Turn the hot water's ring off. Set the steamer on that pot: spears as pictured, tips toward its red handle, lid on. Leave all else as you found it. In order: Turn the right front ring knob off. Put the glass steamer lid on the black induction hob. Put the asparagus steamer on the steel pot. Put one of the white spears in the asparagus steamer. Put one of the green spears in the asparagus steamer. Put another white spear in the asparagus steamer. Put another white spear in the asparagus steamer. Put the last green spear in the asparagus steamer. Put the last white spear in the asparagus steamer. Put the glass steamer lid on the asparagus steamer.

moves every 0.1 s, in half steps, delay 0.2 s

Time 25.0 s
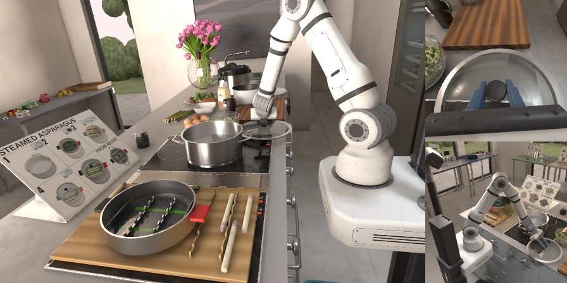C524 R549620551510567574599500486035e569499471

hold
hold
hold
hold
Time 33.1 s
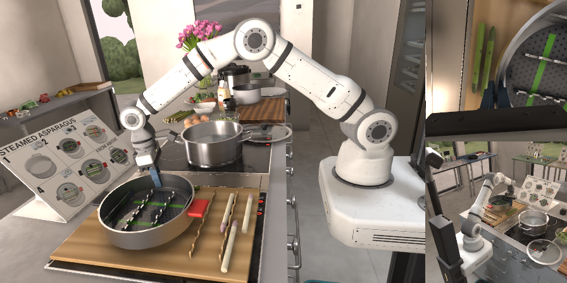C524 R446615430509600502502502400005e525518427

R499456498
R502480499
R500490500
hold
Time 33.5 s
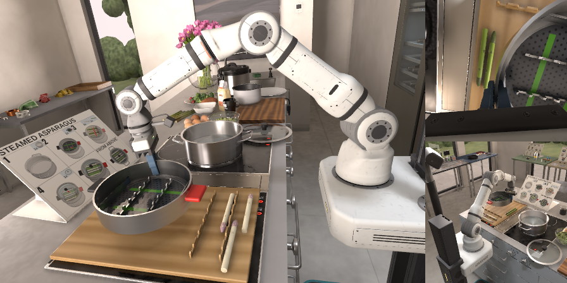C524 R446605430509600502502502400005e528515427

hold
R502492508492494500500
R505486519492486500500
R508476539492474500500
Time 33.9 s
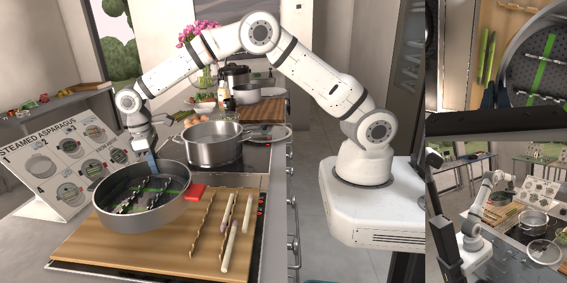C524 R446605431509600502502502400005e528514427

R512470555494464502500
R514464571494454500500
R514462579494448500500
R514462585494448500500
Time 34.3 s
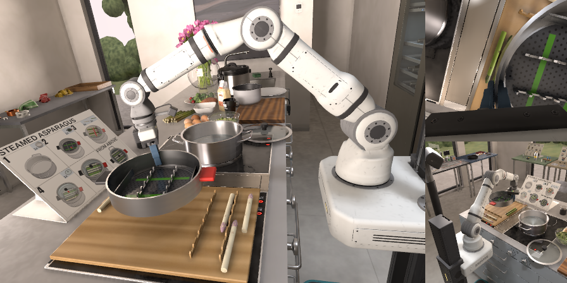C524 R448601440508600502524500403005e530512431

R516466587496448499500
R518470586495446497500
R516472587495446497500
R516478587495446497500
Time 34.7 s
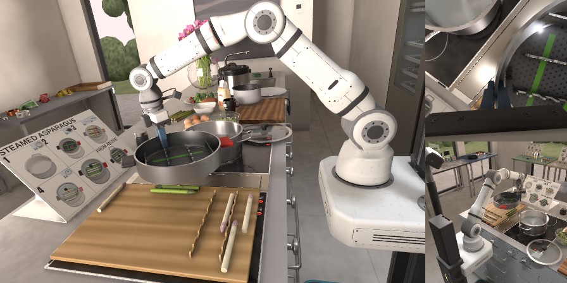C524 R451594458506600505559501419005e534509437

R516482587497446497500
R518488586497446497500
R516490587497446495500
R516494587497446495500
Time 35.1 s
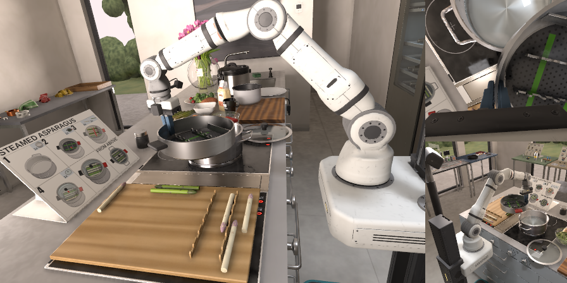C524 R454590476503600508586501449005e537508444

R515498583499448496500
R516500576499450496500
R515500566498456494500
R511500549500468494500
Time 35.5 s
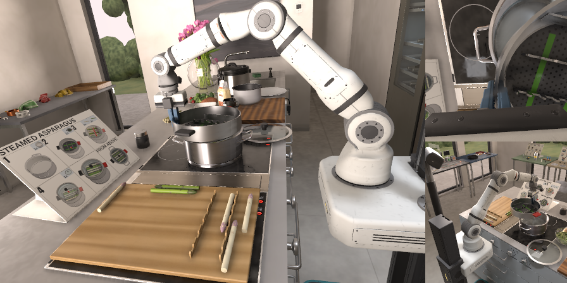C524 R456590492500600508598501480005e539508452

R508500529500478494500
R505496511
hold
R504496499501500496500
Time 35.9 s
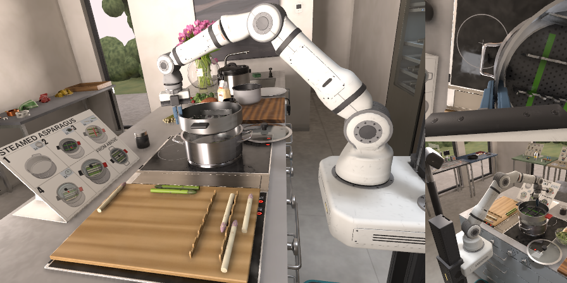C524 R459591503499600508600501507005e540510457

R504496499503500495500
R504494499502500493500
R502494499502500491500
R502496499
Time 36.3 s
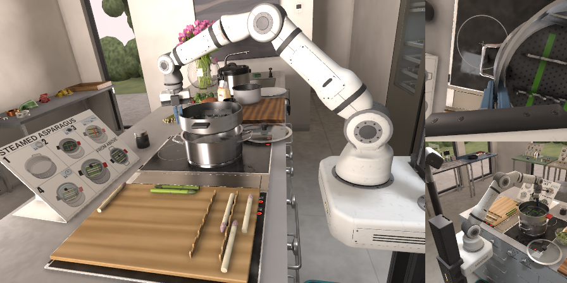C524 R459591503499600509600501507005e540510457

hold
hold
hold
R503496497
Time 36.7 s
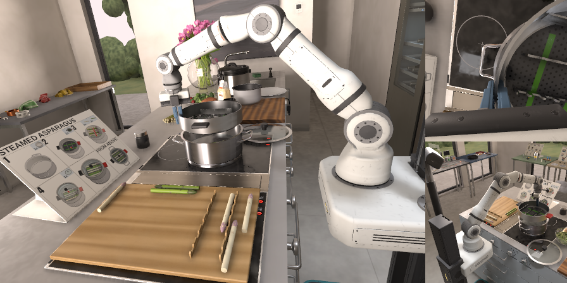C524 R459591503500600509600499507005e539510457

R505496497
R506496498503500495500
hold
R504494499500500494500
hold
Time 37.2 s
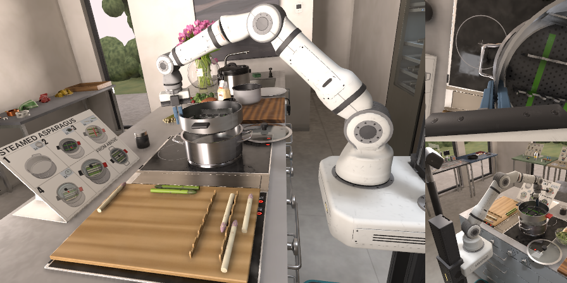C524 R459591503500600509600499507005e539510457

R500500500
R499510502501498496500
R497518505
R499522504
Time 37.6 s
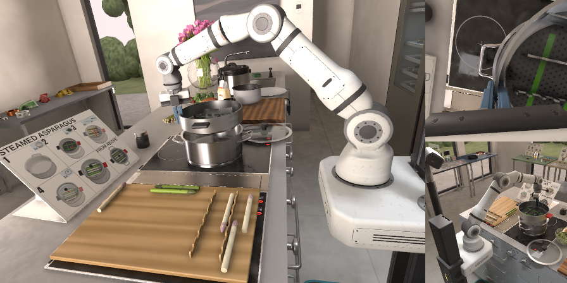C524 R459591503501599510600499507005e539510457

R501524502502500493500
R502526499
R501524498
R502520499
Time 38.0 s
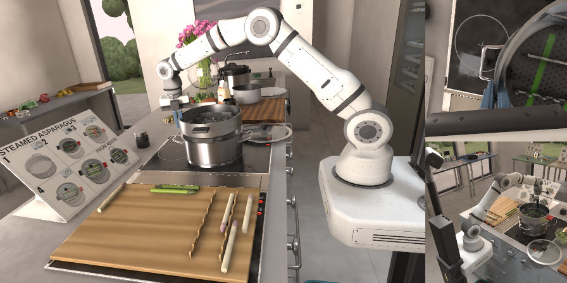C524 R458596504500599510600499508005e537512458

R504512499
hold
hold
R502504501500500500525
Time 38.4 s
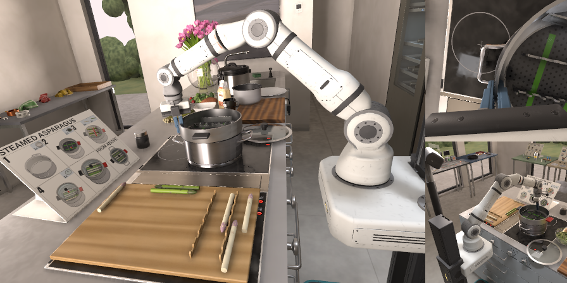C524 R458601504501599511600498508005e536513458

hold
hold
R500502500
hold
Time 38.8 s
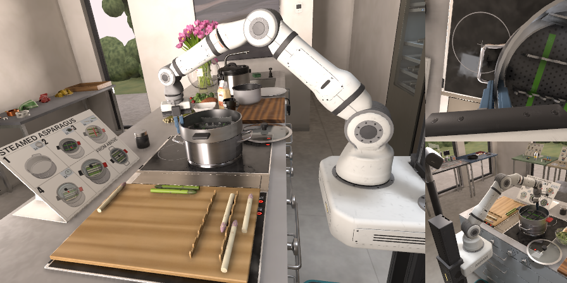C524 R458601504500599511600500508011e536513458

hold
hold
hold
hold
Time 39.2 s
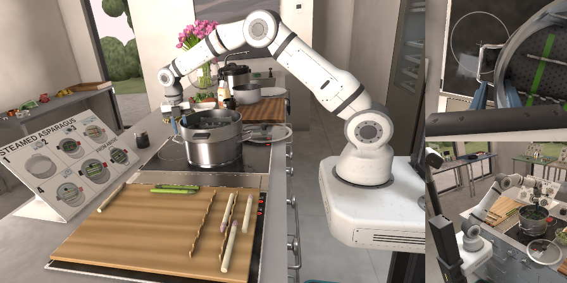C524 R458602504501599511600498508030e536513458

hold
R498500501
hold
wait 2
R500484500
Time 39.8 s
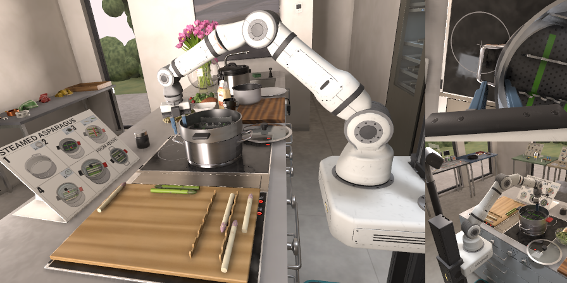C524 R458602504501599511600498508030e536513458

R499468498
R501444496
R501424489499500498500
R507412473497502488500
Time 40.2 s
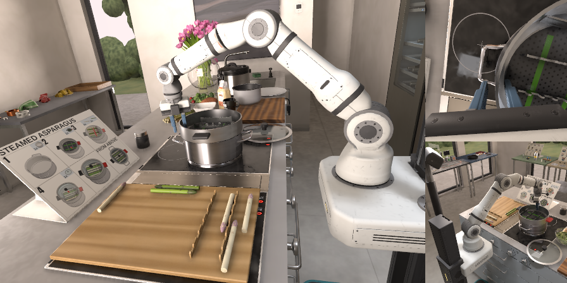C524 R458599504501599511600498508030e536513458

R511416456494506477497
R500438436490508476500
R482466422485510483500
R456500412479512497500
